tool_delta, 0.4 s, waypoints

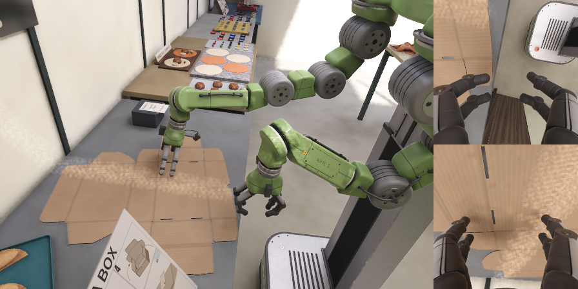R -137 659 811, -23 97 -3, 10 0 -99, 124, tips 18 -70 147, 18 70 147, -18 70 147, -18 -70 147. L 150 618 551, -8 100 0, 100 8 5, 60, tips 18 43 145, 18 -33 134, -18 -33 134, -18 33 134. Base. Camera 697, 4 58 81, 100 -7 0

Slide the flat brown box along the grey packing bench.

R503501516500499500501t500500500i500501500m500501500r500499500 L536505497504500564481t500484491i500509495m500509495r500492495
